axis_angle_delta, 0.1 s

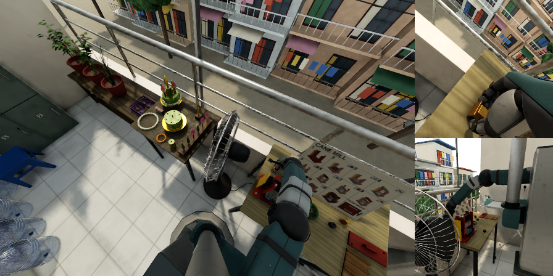R 102 689 19, -2 -26 -97, 7 96 -26, 33, tips 15 23 125, 21 71 126, 4 71 125. Base. Head 125 61. Camera -98 227 895, -28 40 -87, 82 57 0

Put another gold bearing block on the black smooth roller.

position: 0.0 0.0 0.0; gripper: 2.2; thumb: 0.0 0.5 0.0; index: 0.0 -0.6 0.0; middle: 0.0 -0.5 0.0
base: 0.0 0.0 0.0
head: -0.1 0.0
